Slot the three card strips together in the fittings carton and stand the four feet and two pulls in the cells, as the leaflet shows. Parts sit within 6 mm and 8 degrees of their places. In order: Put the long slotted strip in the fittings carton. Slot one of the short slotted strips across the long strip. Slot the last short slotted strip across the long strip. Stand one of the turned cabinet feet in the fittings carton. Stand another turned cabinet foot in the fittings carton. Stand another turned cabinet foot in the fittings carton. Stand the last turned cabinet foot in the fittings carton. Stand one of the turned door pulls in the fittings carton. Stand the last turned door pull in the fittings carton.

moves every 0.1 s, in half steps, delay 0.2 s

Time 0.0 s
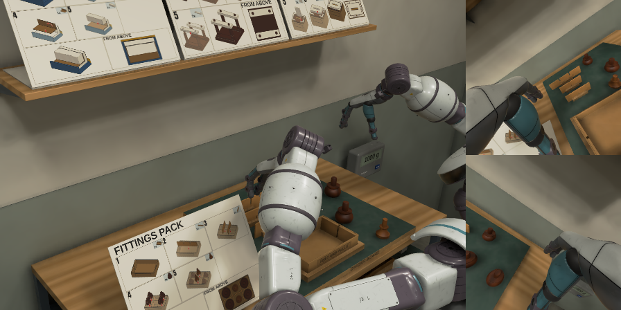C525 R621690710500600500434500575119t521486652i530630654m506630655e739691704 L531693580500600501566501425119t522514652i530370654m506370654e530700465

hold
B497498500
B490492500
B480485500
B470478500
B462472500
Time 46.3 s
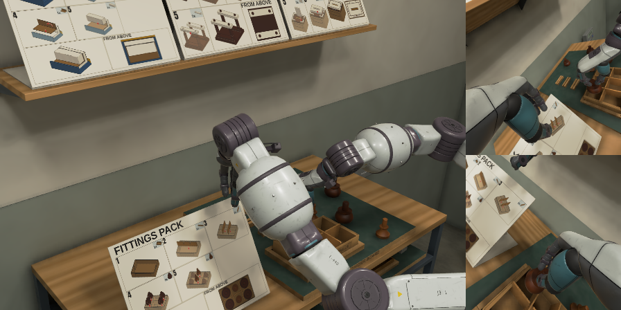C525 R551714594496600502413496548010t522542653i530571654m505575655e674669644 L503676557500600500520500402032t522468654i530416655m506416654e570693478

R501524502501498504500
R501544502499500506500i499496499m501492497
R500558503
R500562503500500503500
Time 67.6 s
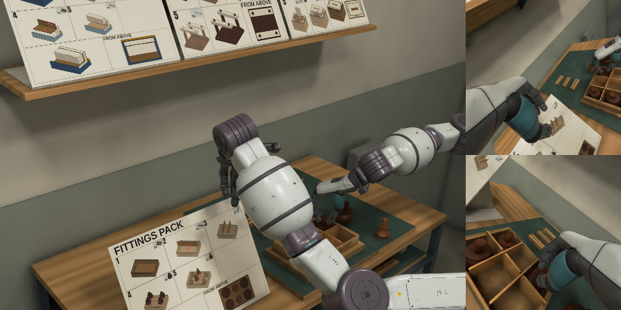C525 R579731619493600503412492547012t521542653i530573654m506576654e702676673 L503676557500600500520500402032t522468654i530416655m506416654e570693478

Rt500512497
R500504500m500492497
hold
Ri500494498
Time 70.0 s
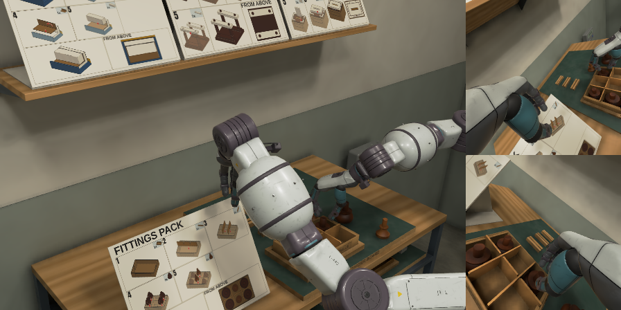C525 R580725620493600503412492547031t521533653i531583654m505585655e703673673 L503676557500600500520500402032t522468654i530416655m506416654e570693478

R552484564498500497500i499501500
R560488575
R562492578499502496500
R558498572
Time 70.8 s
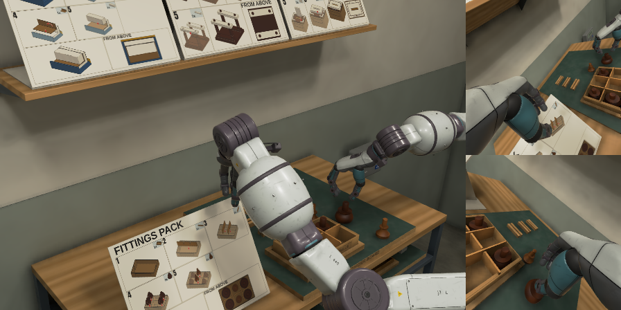C525 R601721645496600502412495548034t521531653i530585654m506586655e729674685 L503676557500600500520500402032t522468654i530416655m506416654e570693478

R505516506
R497510500
R499506498
hold
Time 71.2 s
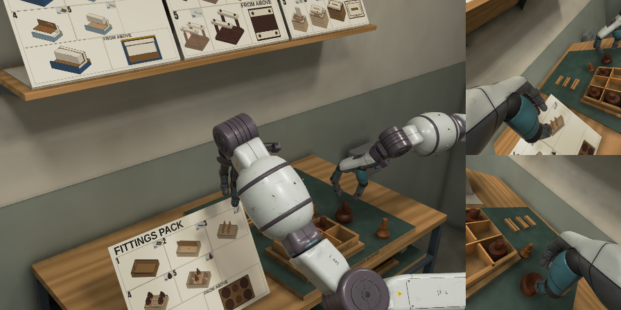C525 R603724647496600502412496548034t521531653i530585654m506586655e732675687 L503676557500600500520500402032t522468654i530416655m506416654e570693478

hold
hold
R499512498t500504500i500498500m500496500
R500526497t500507500i500494500m500492500
R500538497t500510500i500491500m500490500
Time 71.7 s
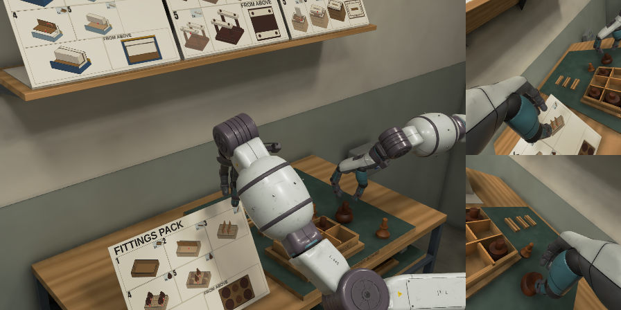C525 R603725647496600502412496548034t521531653i530585654m506586655e731676687 L503676557500600500520500402032t522468654i530416655m506416654e570693478

R500538500t500506500i500490500m500494499
R500530500t500504500i500496500m500494500
R502520499t500499500i500499500m500499500
R502510499t500505498i500499499m500498499
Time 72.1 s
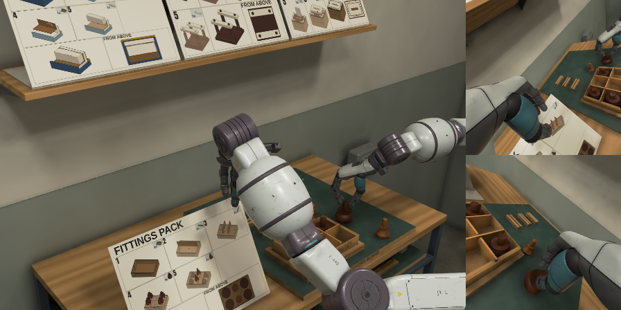C525 R602732647496600502412496548015t521540653i530575654m506576655e731680688 L503676557500600500520500402032t522468654i530416655m506416654e570693478

Rt501510497i500495498m500497498
Rt501514496i500493498m500496498
Rt500508498i500496499m500497499
Rm500496498
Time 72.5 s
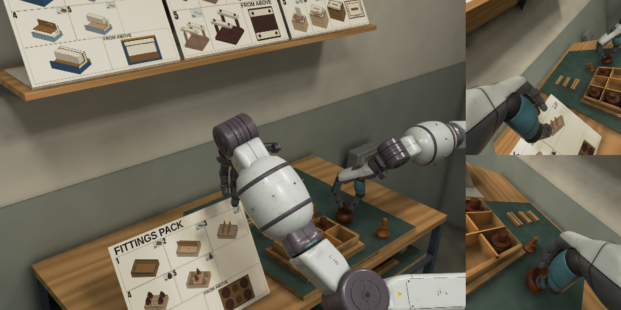C525 R603734647496600502412496548013t522541653i530574654m506576655e731681688 L503676557500600500520500402032t522468654i530416655m506416654e570693478

hold
R500498500
R500488500
R498472497
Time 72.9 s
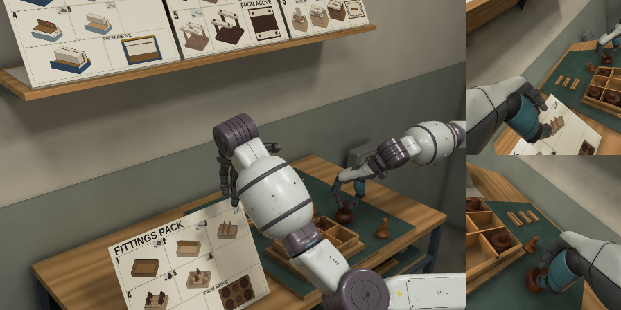C525 R603734647496600502412496548012t522542653i530574654m506576654e731681688 L503676557500600500520500402032t522468654i530416655m506416654e570693478

R495450484
R492432466e479454481
R483426440
R477432418t500509498i500496499
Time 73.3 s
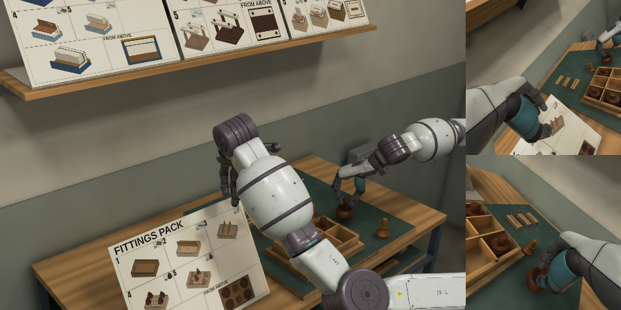C525 R602727645496600502412496548012t522542653i530574654m506576654e729675686 L503676557500600500520500402032t522468654i530416655m506416654e570693478

R471448400t500510497i500495498m501495498
R470458395t500511497i499494498
R472470394
R474482400
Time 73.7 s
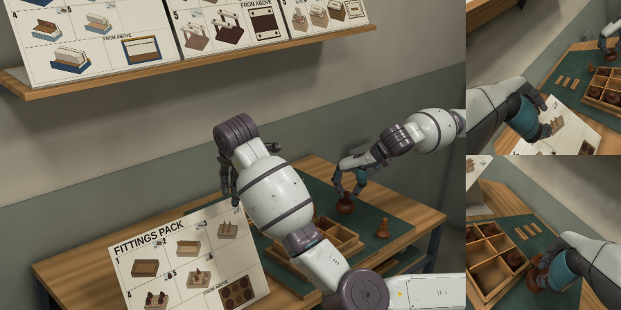C525 R597714627496600502412496548012t522542653i530573654m506576654e717666678 L503676557500600500520500402032t522468654i530416655m506416654e570693478

R479496417e445478459
R482510439
R491518467
R497518490
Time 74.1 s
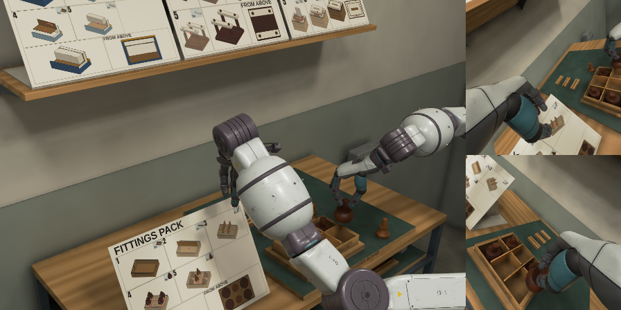C525 R592711608497600502412496548012t521542653i529573654m506576654e705662669 L503676557500600500520500402032t522468654i530416655m506416654e570693478

R500512500
R501506502
R500502500
hold
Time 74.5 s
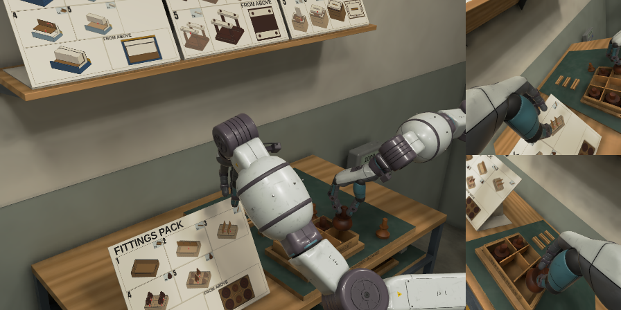C525 R591714605496600502412496548012t521542653i529573654m506576654e704663669 L503676557500600500520500402032t522468654i530416655m506416654e570693478

hold
hold
hold
R502510499
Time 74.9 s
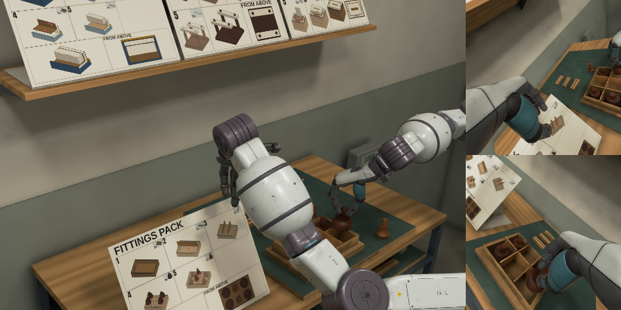C525 R591715605496600502412496548012t521542653i529573654m506576654e704663669 L503676557500600500520500402032t522468654i530416655m506416654e570693478

R502524499498500501500
R500542500497500500500
R500556500
R499560498
R499556498
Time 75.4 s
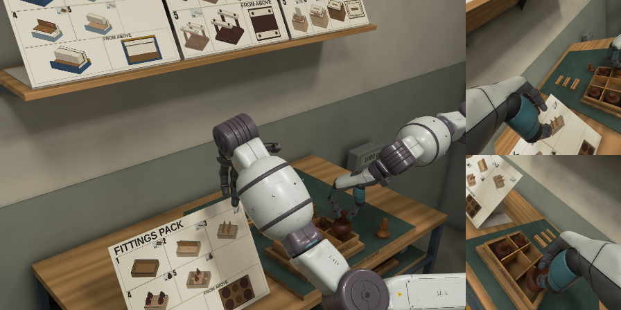C525 R592719605496600501412496548012t521542653i529573654m506576654e703666670 L503676557500600500520500402032t522468654i530416655m506416654e570693478

R500542500
R502528499
R502514499
R500508500
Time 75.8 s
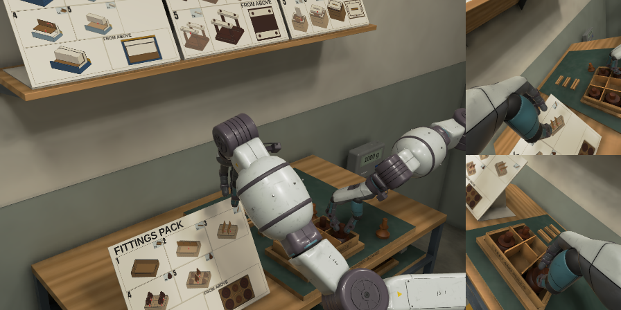C525 R591732605497600500412497548012t521542653i529573654m506576654e702673671 L503676557500600500520500402032t522468654i530416655m506416654e570693478

hold
hold
hold
Rt500505498i500497499m500497499
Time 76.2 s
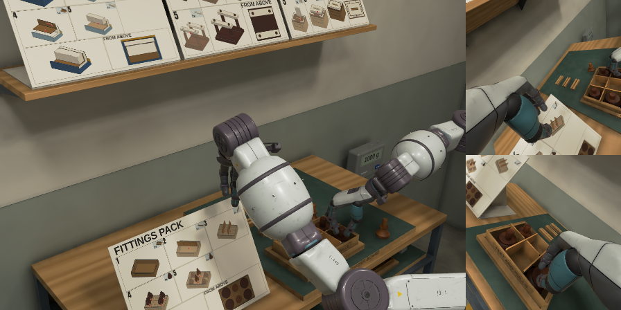C525 R591733605497600500412497548012t521542653i529573654m506576654e702673672 L503676557500600500520500402032t522468654i530416655m506416654e570693478

Rt501500500i500499500m500499500
Rt500499500i500501500m500501500
R500498500
R500488500t500499500i500501500m500501500
R500478500i500502500m500501500
R503464500t500496500i500505500m500505500
R507456502i500503500m500504500
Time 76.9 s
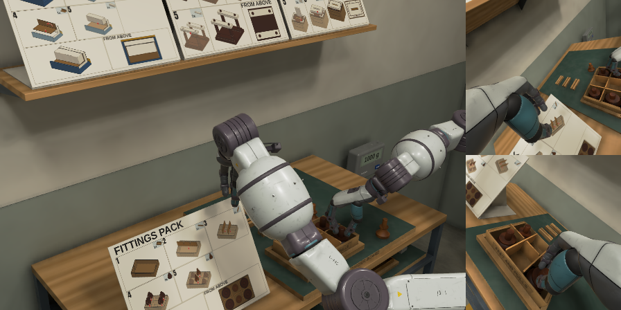C525 R591732605497600500412497548016t522540653i530575654m506577655e702673671 L503676557500600500520500402032t522468654i530416655m506416654e570693478

R523462511t500496500i500502500e525474507
R543476521i500502501
R568486535
R589490544i500502500
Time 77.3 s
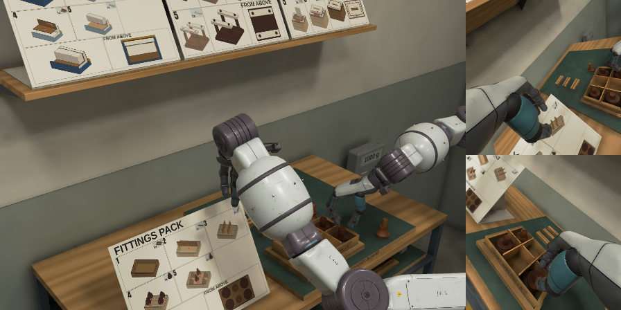C525 R594724606496600501412497548024t521536653i530579654m506581655e707668673 L503676557500600500520500402032t522468654i530416655m506416654e570693478

R600494548502500499500i500501500
R600496548
R595500545e599500537
R585504542
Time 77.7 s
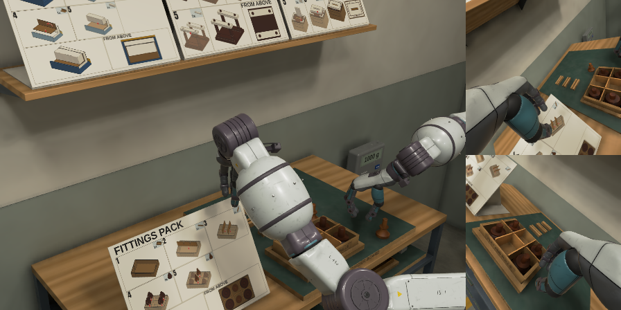C525 R610722614496600501412496548026t521535653i530581654m506582655e721668680 L503676557500600500520500402032t522468654i530416655m506416654e570693478

R566510533
R547516523
R524518512
R508518504
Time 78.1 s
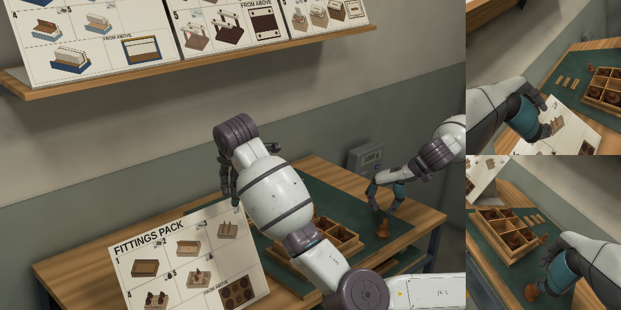C525 R628723622496600502412496548026t521535653i530581655m506582655e740669687 L503676557500600500520500402032t522468654i530416655m506416654e570693478

R502514499502500499500
hold
hold
hold
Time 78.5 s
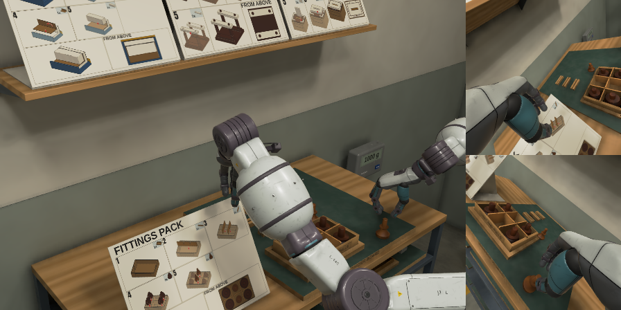C525 R631726624496600502412496548026t521535653i530581655m506582655e743672689 L503676557500600500520500402032t522468654i530416655m506416654e570693478

hold
hold
R497512500t500501500i500498500m500498500
R497526500498502501500t500504500i500495500m500495500
R499536498i500495500m500495500
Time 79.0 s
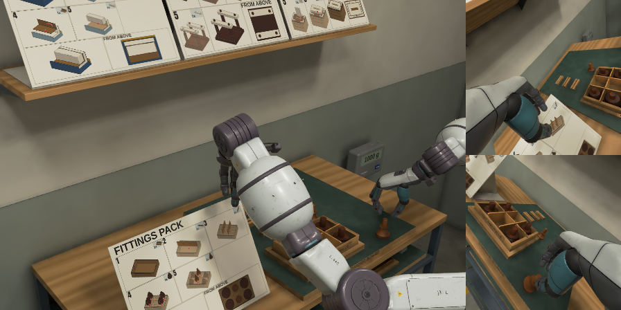C525 R631726624496600502412496548026t521535653i530581655m506581655e743671688 L503676557500600500520500402032t522468654i530416655m506416654e570693478

R500538500t500504500i500495500m500495500
R500530500t500503500i500495500m500495500e500508503
R500518500t500503500i500495500m500495500e501502502
R500506500t500503500i500496500m500495500
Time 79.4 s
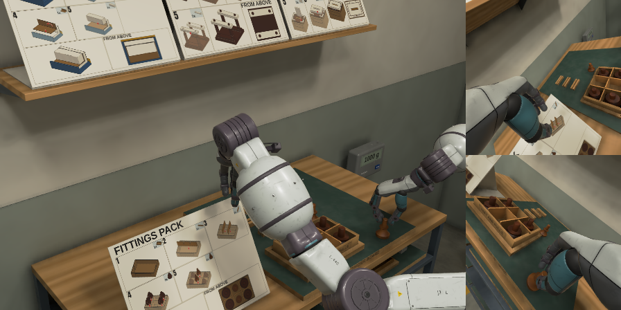C525 R631734624496600501413496549014t522540653i530574655m506574655e742676689 L503676557500600500520500402032t522468654i530416655m506416654e570693478

Rt500503500i500497500m500497500
Rt500499500i500499500m500499500
Rt500504499i500497499m500498499
Rt500510497i500494497m500496498
Rt501513496i500492497m500495497
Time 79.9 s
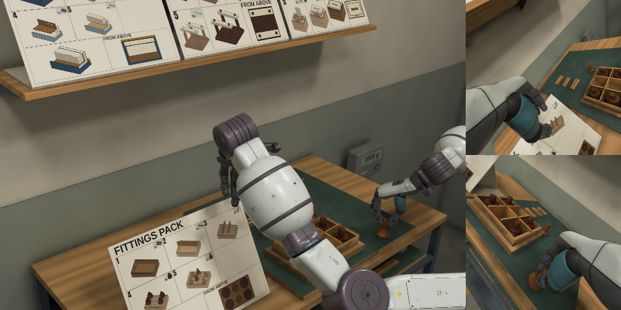C525 R631735624496600501413496549009t522541653i530570655m506571655e742676689 L503676557500600500520500402032t522468654i530416655m506416654e570693478

R500498500t500508498i500496499m500496498
R500488500m501495498
R499474498
R491454494
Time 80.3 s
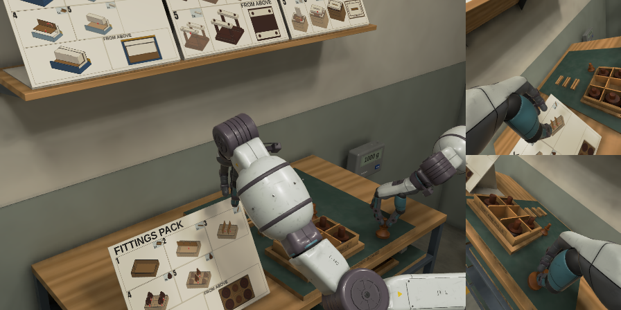C525 R631735624496600501413496549004t522544652i530566654m505571655e742675689 L503676557500600500520500402032t522468654i530416655m506416654e570693478

R476436488
R454428474
R434430461
R420442452e416454457
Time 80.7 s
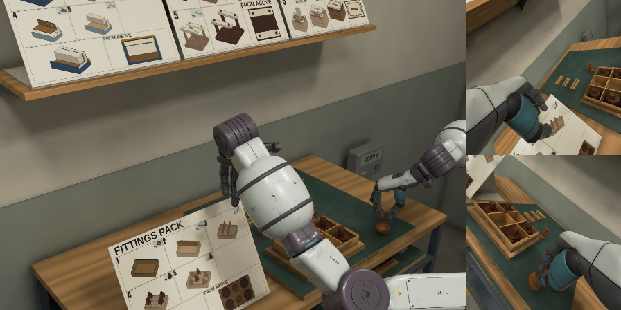C525 R629726623496600501413496549004t522544653i530566654m506571655e740671688 L503676557500600500520500402032t522468654i530416655m506416654e570693478

R411454449
R407466447
R407474447t500509498i500496499m500493498
R405480445t500510497i500495498m500493497
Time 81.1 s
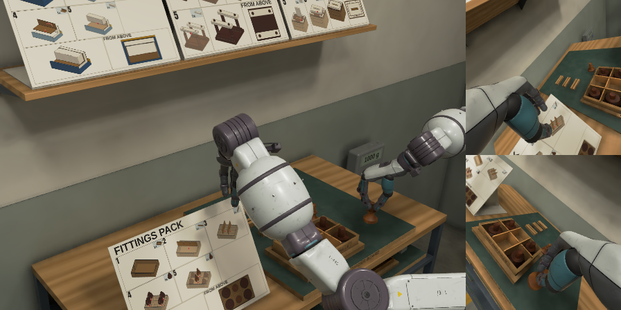C525 R613714614497600501413496549004t522544653i530566654m506571655e723662679 L503676557500600500520500402032t522468654i530416655m506416654e570693478

R405486445t500512496
R408496446501498502500t500510497e418490439
R413506449t499509497i499498499
R432520461t499508497
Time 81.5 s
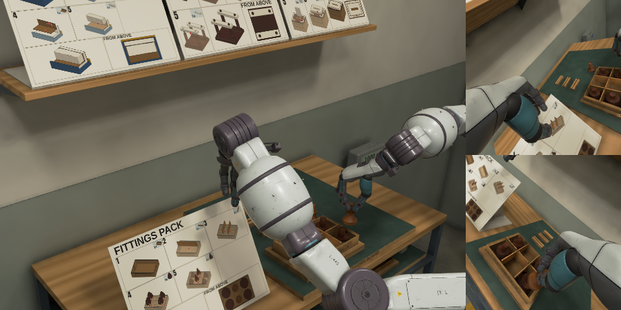C525 R593709602497600501413497549003t522545653i530565653m505570655e704660668 L503676557500600500520500402032t522468654i530416655m506416654e570693478

R451532474
R475532489i500497499
R493524498t500510497i500496499m501493497
R501514502t499509497i500497499
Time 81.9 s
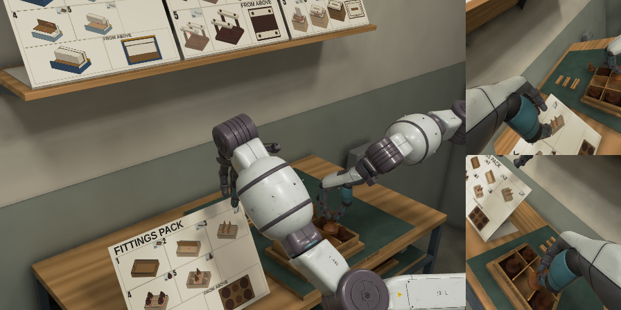C525 R578713593497600502412497548003t522545652i530566653m505570655e690661657 L503676557500600500520500402032t522468654i530416655m506416654e570693478

Rt499507498i500498500m501494497
hold
R499502498
Ri499499499
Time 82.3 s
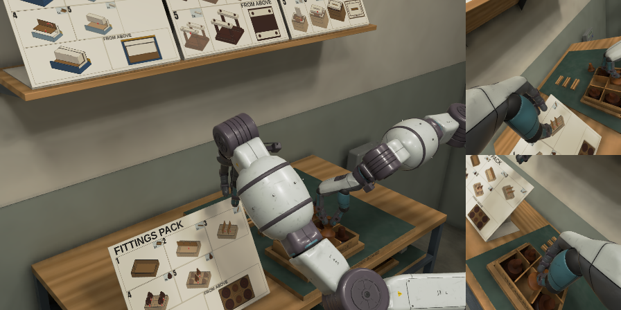C525 R577716593496600502412496548003t522545652i530566654m506570655e689662657 L503676557500600500520500402032t522468654i530416655m506416654e570693478

hold
Rt499506498
Rt499507498i500499500
R500502500
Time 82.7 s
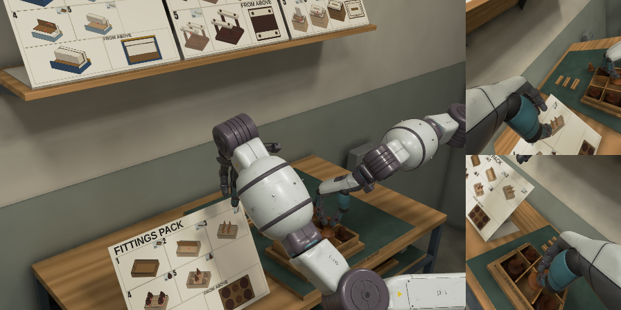C525 R577716593496600502412496548003t522544652i530566653m506571655e689663657 L503676557500600500520500402032t522468654i530416655m506416654e570693478

R500510500501500502500
R499522498
R499540498503500500500
R497554500503500500500
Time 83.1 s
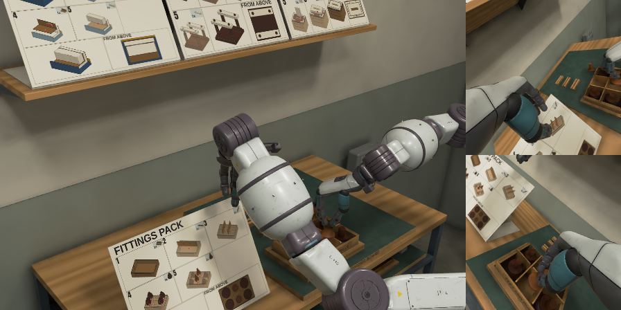C525 R577718593496600502412495548003t522544652i530566654m506571655e689663658 L503676557500600500520500402032t522468654i530416655m506416654e570693478

R498560501
R500556500
R500542500
R500526500
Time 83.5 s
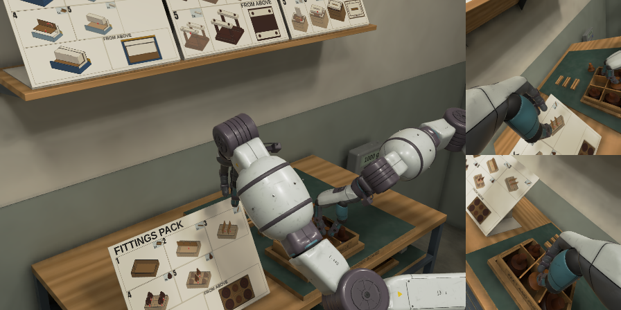C525 R577727593496600503412494548003t522544652i530566654m506571655e688667658 L503676557500600500520500402032t522468654i530416655m506416654e570693478

R500514500t499506498
R500508500
hold
hold
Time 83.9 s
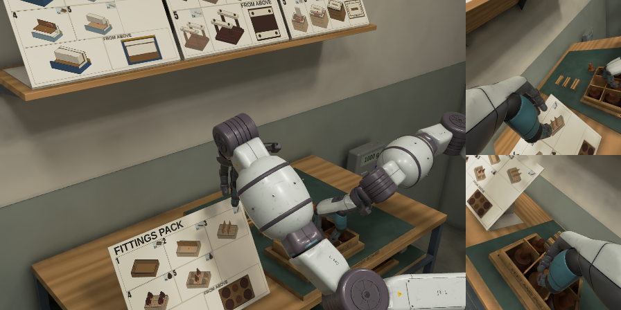C525 R577734593495600503412494548003t522544652i530566654m506571655e687671659 L503676557500600500520500402032t522468654i530416655m506416654e570693478

hold
Rt499504499m500497499
Rt500501500i500500501m500499500
Rt500499500i500501500m500501500
R500498500
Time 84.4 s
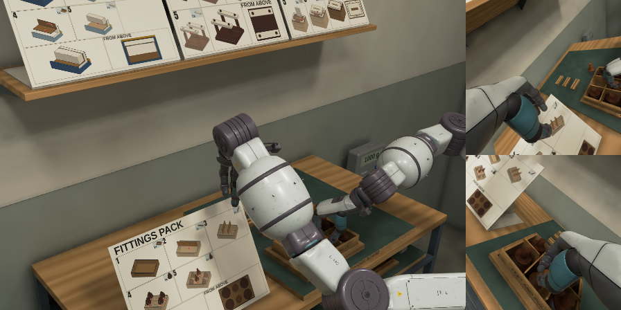C525 R577734593495600503412494548004t522543653i530566654m505571655e687671659 L503676557500600500520500402032t522468654i530416655m506416654e570693478

R502490499t500499499i500502499m500501499
R502480499t500499500i500502500
R500464500t500495500i500507500m500505499
R499452506t500490501i500513501m501511500
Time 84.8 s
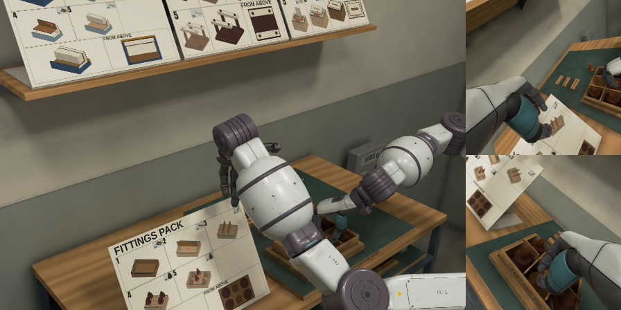C525 R577733593495600503412494548007t522542652i530567653m505573655e687671659 L503676557500600500520500402032t522468654i530416655m506416654e570693478

R498452521t500492501i500512501m500509500
R498462544t500496500m500504500
R498474571t499500500
R497484594t500501500
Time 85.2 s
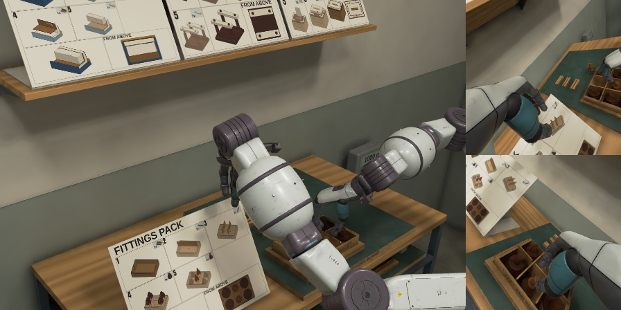C525 R577724595495600504412494548027t522533653i530580655m506582654e689667659 L503676557500600500520500402032t522468654i530416655m506416654e570693478

R495492605497500500500
R495498608t500501500
R495500608
R495504605
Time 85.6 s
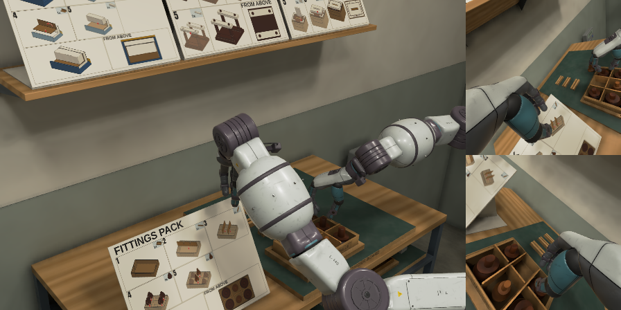C525 R576721615496600502412495548027t522534653i530581655m506582654e696668666 L503676557500600500520500402032t522468654i530416655m506416654e570693478

R495506598499502498500
R497510587e528512522
R495514568500500500500
R497518547
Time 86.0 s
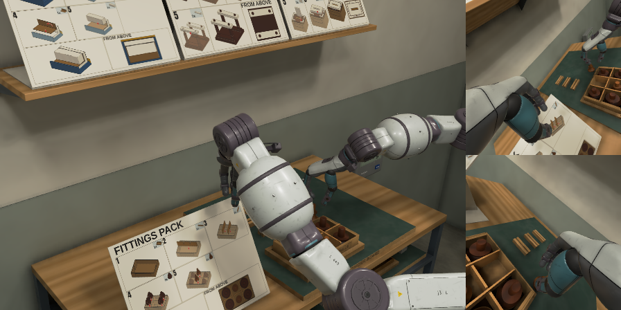C525 R575722638497600501413497548027t522534653i530581655m506582654e705672674 L503676557500600500520500402032t522468654i530416655m506416654e570693478

R499518523
R500516507
R499510498
R499506498
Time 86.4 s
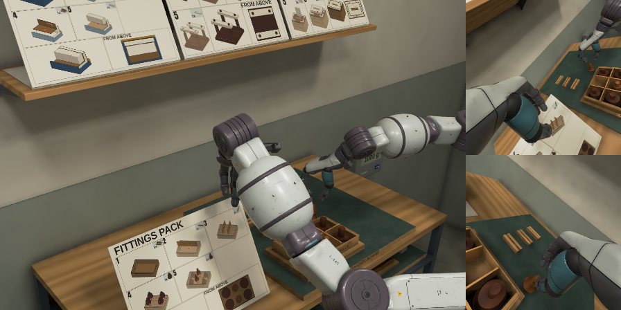C525 R574725645496600502412496548027t521534653i530581655m506582654e707675676 L503676557500600500520500402032t522468654i530416655m506416654e570693478

hold
hold
hold
R500512500t500503500i500496500m500497500
R500526503t500505500i500495500m500495500
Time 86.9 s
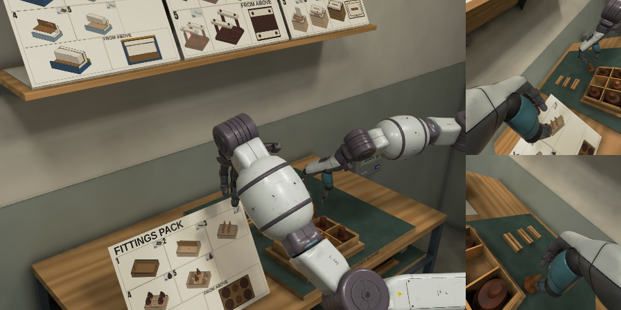C525 R574726644496600502412496548027t521534653i530581655m506582654e707675676 L503676557500600500520500402032t522468654i530416655m506416654e570693478

R500538503i500495500
R500538503t500504500i500495500m500495500
R500532500t500504500i500495500m500495500
R502520499t500504500i500495500m500495500
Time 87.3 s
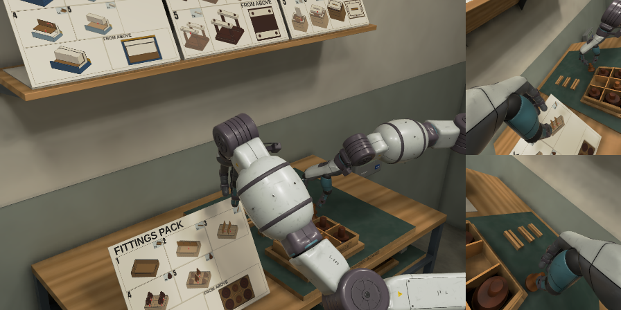C525 R574733645496600502412496548016t522539653i530575655m506577654e707679676 L503676557500600500520500402032t522468654i530416655m506416654e570693478

Rt500504500i500496500m500495500
R500502500t500502500i500499500m500499500
Rt500504498i500497498m500499499
Rt500510496i500494497m500498498
